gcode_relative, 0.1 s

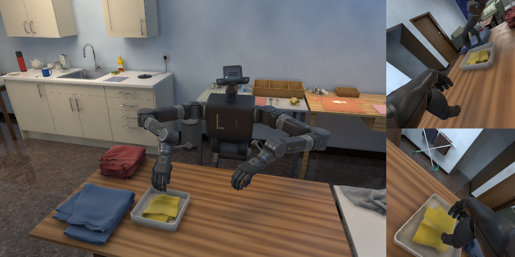R 639 -214 126, 9 0 -100, 100 2 9, 47, tips 15 16 124, 21 78 125, 4 78 125, -13 78 122, -27 81 109. L 598 113 152, 23 -25 -94, -63 70 -34, 51, tips 15 -14 125, 21 -79 126, 4 -80 126, -13 -80 122, -28 -82 110. Base. Camera 1516 150 843, -88 -23 -42, -25 97 -2

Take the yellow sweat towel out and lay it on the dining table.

T1 G91 G1 X8.2 Y5.2 Z-4.2 A-0.4 B1.9 C2.7 S49.9
T2 G91 G1 X0.0 Y0.0 Z0.0 A0.0 B0.0 C0.0 S50.3
